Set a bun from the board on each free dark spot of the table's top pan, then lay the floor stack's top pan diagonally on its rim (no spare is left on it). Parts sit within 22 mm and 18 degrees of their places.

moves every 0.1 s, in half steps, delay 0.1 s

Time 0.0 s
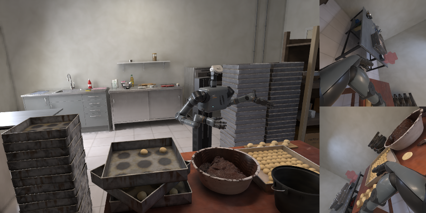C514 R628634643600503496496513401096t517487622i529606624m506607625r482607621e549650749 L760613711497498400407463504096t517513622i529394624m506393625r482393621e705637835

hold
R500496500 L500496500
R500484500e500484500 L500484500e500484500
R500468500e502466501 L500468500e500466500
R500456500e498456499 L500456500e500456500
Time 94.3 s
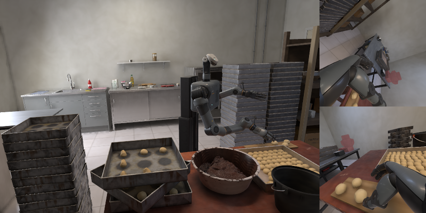C514 R716663617573568506518490402068t516505623i527589625m506589625r487540567e595636604 L726587682543498410416463461096t517513622i529394623m506393625r482393621e620611767

hold
hold
hold
hold
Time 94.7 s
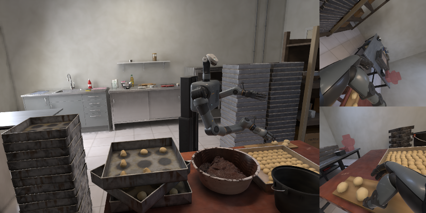C514 R717664617573568507519490402068t516505623i527589625m506589625r487540567e595636604 L726587682543498410416463461096t517513622i529394623m506393625r482393621e620611767

R520518503
R538536507502500501500
R544542508503500499500
R538540507e544480505
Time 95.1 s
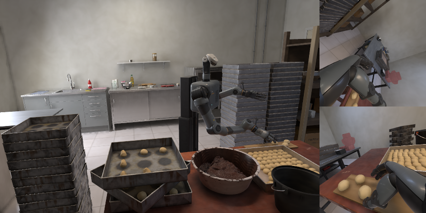C514 R721668618572569507519491402068t516505623i527589625m506589625r487540567e599635606 L725587682543498410416463461096t517513622i529394623m506393625r482393621e620611767

R527534505e540478492
R518526502502500501500e532482489
R507514500e516490493
R502504501
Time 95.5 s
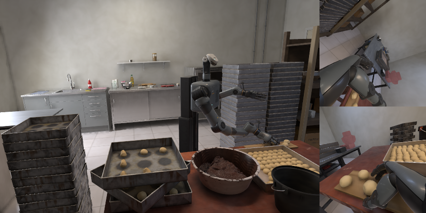C514 R728675619573568508518491402067t516505623i527589625m506589624r487540567e607630606 L726587682543498410416463461096t517513622i529394623m506393625r482393621e620611767

R500504500
hold
Rt500504500i500497500m500497500
R500496500t500510500i499491500m500492500
R500492500503502502500t500513500i499488500m500488500e503496490
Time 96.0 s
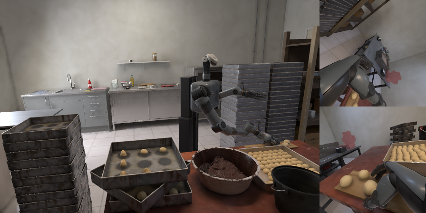C514 R728675619573568507518491402067t517506623i527588625m506589624r487540567e608630606 L726587682543498410416463461096t517513622i529394623m506393625r482393621e620610767

R501492503502500501500t500512500i499488500m500488500e507494485
Rt500501500i500497500m500496500e506494487
R500500500t501507499i500496499m500497499r500500499
R500502500498498499500t500499500i500498500m500498500r500501500
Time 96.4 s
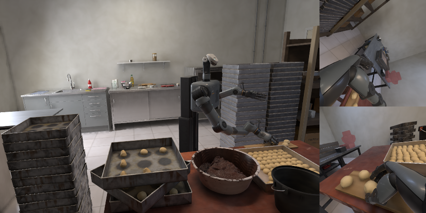C514 R728674620572569508518492402042t517518623i526576625m506577624r487540567e609629603 L726587682543498410416463461096t517513622i529394623m506393625r482393621e620611767

Rt500503500i500496500m500496500r500500501
R498502499497498501500t500502501m500496501
R498502499497498501500t501507499i500497499m500497499r500500499
R500502500t502520495i499491498m500491497r500500497
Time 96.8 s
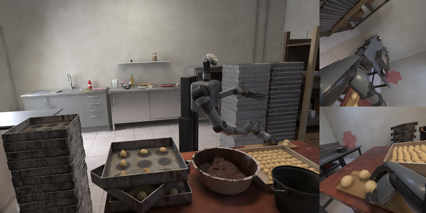C514 R728674619572568508520491402037t517520623i526572624m506574625r487540567e609629603 L726587682543498410416463461096t517513622i529394623m506393625r482393621e620611767

R500502500498498499500t503531490i499485496m500486495
R500502500496496500500t502524493i499488498m500488497r500500497
R501500498496496500500t500512497i499492499m500493499r500500497
Rt499503500i500495500m500496500r500500497
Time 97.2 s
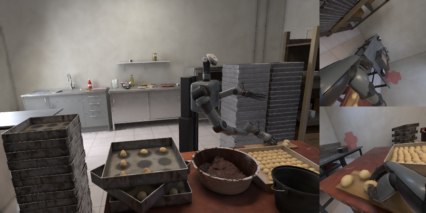C514 R728675620573568508521488403013t519537620i525565623m506566622r487540564e609629602 L726587682543498410416463461096t517513622i529394623m506393625r482393621e620611767

R500496500t499501501i500496500m500497500r500500497
R500490500t499500501i500497500m500497500r500500497
R500478500t499501500
R500464500503502499500t500501500m500498500r500501498
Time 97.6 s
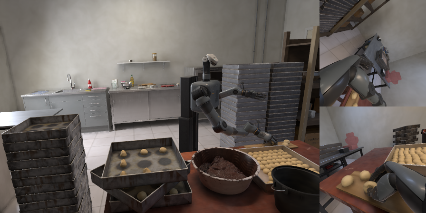C514 R728674619573568508522487403017t518532622i525565624m506567624r487540561e609629602 L726587682543498410416463461096t517513622i529394623m506393625r482393621e620611767

R498454499504504500500t500501500i500498500r500501500
R498452499504506500500t500501500r500501501
R500468500i500499500r500500503
Rt500502500r500499503
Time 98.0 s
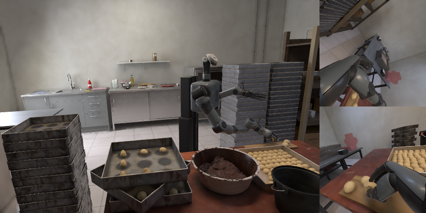C514 R727665619572568508520490402021t517529624i525565625m506566624r487541559e608629601 L726587682543498410416463461096t517513622i529394623m506393625r482393621e620611767

Rt500501500r500499503
Rm500499500r500500502
R495498497r500500502
R476492478501504498500r500500502e480506476
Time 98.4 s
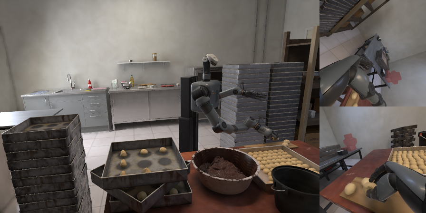C514 R728664619573568507519490402021t517528624i525565625m506566624r487541563e608629601 L726587682543498410416463461096t517513622i529394623m506393625r482393621e620611767

R452484456501506498500
R434480439501508498500
R425476431499510497500r500500501
R422474429499512497500e428510454
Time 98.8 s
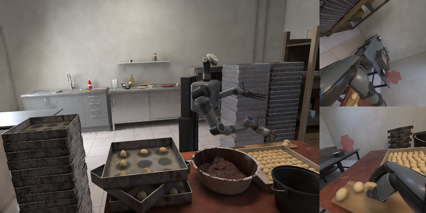C514 R719661611573568505515491402022t517528624i525565625m506567625r487541565e600632594 L726587682543498410416463461096t517513622i529394623m506393625r482393621e620611767

R422474429499512497500e427502455
R424476428499512497500e424500459
R423476427499512497500e424496463
R422476429499512497500e424492468
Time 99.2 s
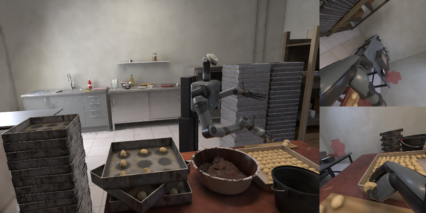C514 R702655595575566499507490401022t517528624i525565625m506567625r487541565e583633585 L726587682543498410416463461096t517513622i529394623m506393625r482393621e620610767

R422474429499512497500e423488469
R423474430499512497500e423484472
R425474431499512497500e424478475
R423474430499512497500e423472476
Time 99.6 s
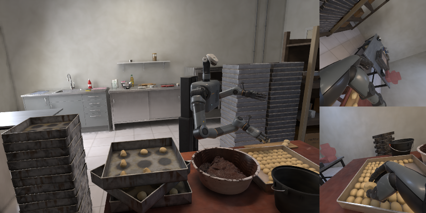C514 R685649580576565492498490400022t517528624i525565625m506567625r487541565e566630577 L726587682543498410416463461096t517513622i529394623m506393625r482393621e620611767

R423476430499512497500e422468478
R422476432499514497500e423462481
R422474432499514497500e425456485
R422474432499514497500e426452487
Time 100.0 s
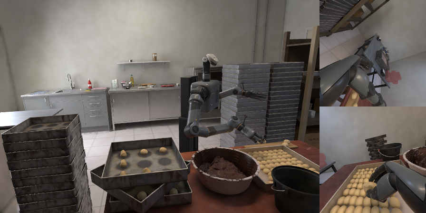C514 R668644564576563486489491401022t517528624i525565625m506567625r487541565e549623572 L726587682543498410416463461096t517513622i529394623m506393625r482393621e620611767

R422476432498514499500e426448490
R422474432498514499500e427454509
R424472433499514497500e427466528
R423474434499514497500e431480544
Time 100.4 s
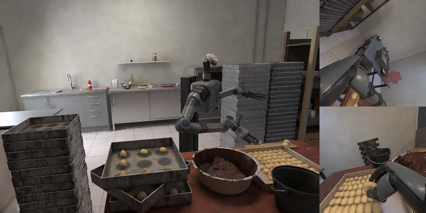C514 R653639551576562479481490402022t517528624i525565625m506567625r487541565e532612571 L726587682543498410416463461096t517513622i529394623m506393625r482393621e620610767

R421474433497516498500e438488556
R418472434497516498500e443486559
R416474437498516499500e449472546
R413476442498518499500e451464538
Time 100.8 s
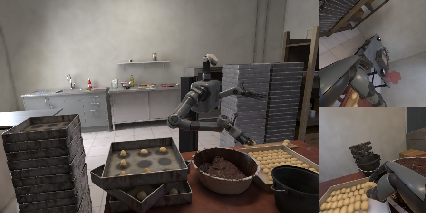C514 R636633536574561471471490405021t517528624i525565625m506566625r487541565e518607582 L726587682543498410416463461096t517513622i529394623m506393625r482393621e620610767

R411476446498518499500e452460541
R410476452500518500500e456462546
R407476457500518500500e464482563
R404478462499518502500e471500578
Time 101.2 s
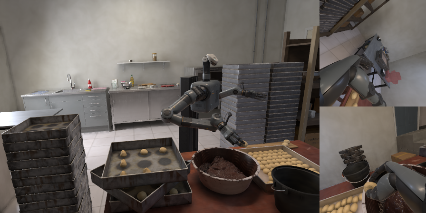C514 R617627523570560462459490409021t517528624i525565625m506566625r487541565e507599591 L726587682543498410416463461096t517513622i529394623m506393625r482393621e620610767

R402480468499518502500e481514589
R399480474499518502500e483504586
R397480477499516502500e489502583
R396482483501516503500e498508583
